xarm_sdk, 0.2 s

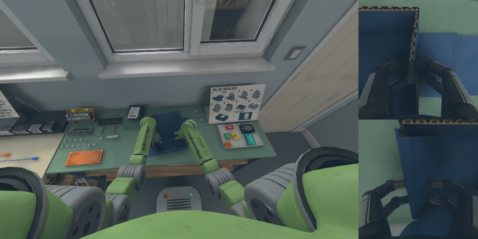R 503 -54 32, 26 11 -96, -16 98 7, 37, tips 18 -26 130, 18 27 130, -18 27 129, -18 -24 130. L 450 149 4, -17 -3 -99, -12 99 -1, 0, tips 19 -3 135, 18 -16 137, -18 -7 129, -18 7 129. Base. Camera 100 -6 859, 56 -4 -83, -6 -100 0
right.set_servo_cartesian([503.2, -54.0, 31.8, 175.5, 16.0, -172.1])
right.set_gripper_position(252)
right.move_thumb(18.3, -25.9, 129.8)
right.move_index(18.4, 27.5, 129.8)
right.move_middle(-18.4, 26.8, 129.4)
right.move_ring(-18.4, -23.7, 129.6)
left.set_servo_cartesian([450.4, 148.6, 4.4, -179.4, -9.7, -173.0])
left.set_gripper_position(0)
left.move_thumb(18.8, -2.7, 134.5)
left.move_index(18.4, -16.1, 136.9)
left.move_middle(-18.4, -6.9, 129.4)
left.move_ring(-18.4, 6.8, 129.0)
base.move(0.0, 0.0, 0.0)

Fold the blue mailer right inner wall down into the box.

right.set_servo_cartesian([503.1, -59.3, 25.7, 179.3, 25.7, -172.0])
right.set_gripper_position(202)
right.move_thumb(18.3, -24.2, 129.3)
right.move_index(18.4, 21.7, 128.1)
right.move_middle(-18.4, 23.3, 128.6)
right.move_ring(-18.4, -20.9, 128.4)
left.set_servo_cartesian([444.3, 151.0, -8.5, -180.2, -10.2, -173.0])
left.move_thumb(18.9, -13.1, 127.1)
left.move_index(18.4, -7.2, 138.0)
left.move_middle(-18.4, 1.2, 125.5)
left.move_ring(-18.4, -1.3, 125.1)
